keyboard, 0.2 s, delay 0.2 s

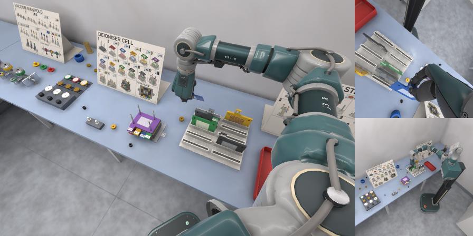R 54 485 458, 23 83 50, -35 55 -76, 0, tips 14 39 124, 23 52 126, 7 53 124, -10 42 56, -22 42 51. Base. Head -27 55. Camera 718, 0 82 57, 100 0 0

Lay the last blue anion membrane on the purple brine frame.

> a30 f6 s13 i7 l4
